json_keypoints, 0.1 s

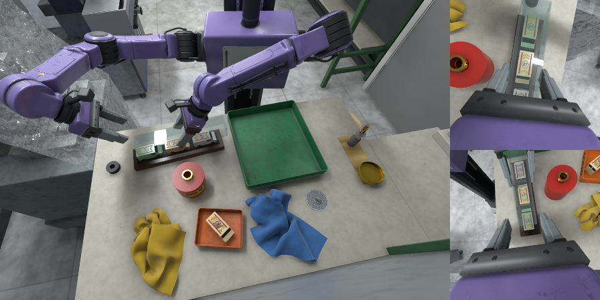R 477 -382 194, -17 56 -81, 96 29 0, 60. L 433 -237 106, 17 -56 -81, -96 -29 0, 62. Base. Camera 822 -58 683, -50 -4 -87, -3 100 -2
{"right": {"points": [498.1, -449.8, 291.4, 439.0, -394.1, 194.4, 515.8, -370.6, 194.3]}, "left": {"points": [412.9, -169.2, 202.8, 393.8, -248.5, 105.7, 472.2, -224.6, 105.3]}, "base": [0.0, 0.0, 0.000]}

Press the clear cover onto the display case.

{"right": {"points": [498.0, -449.9, 291.2, 438.8, -394.1, 194.3, 515.7, -370.6, 194.2]}, "left": {"points": [420.2, -193.7, 196.9, 406.6, -272.3, 100.2, 475.4, -251.2, 100.2]}}
